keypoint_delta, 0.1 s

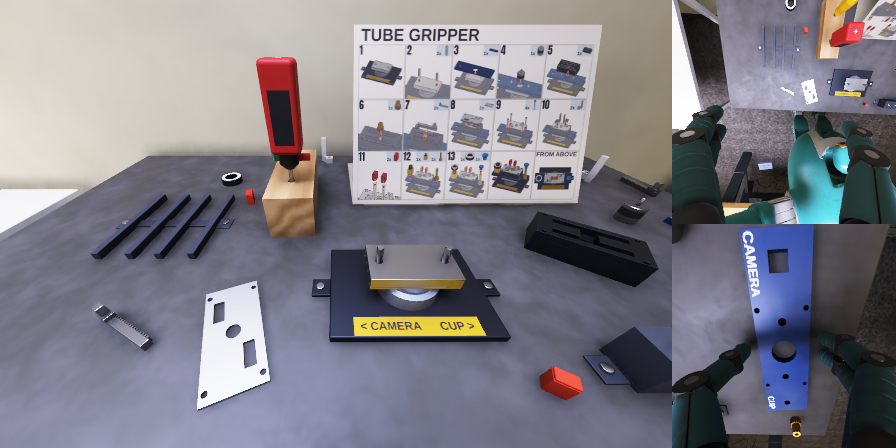R 597 216 207, 0 100 0, 100 0 9, 74, tips 0 -46 146, 12 44 147, -12 46 147. L -240 -222 174, 0 100 0, 100 0 0, 126, tips 0 75 145, 12 -74 147, -12 -74 147. Base. Head 0 38. Camera 235, 0 61 79, 100 0 0

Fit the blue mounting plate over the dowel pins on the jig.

R500505500t500500500i500500500m500500500 L500500500 B500500500
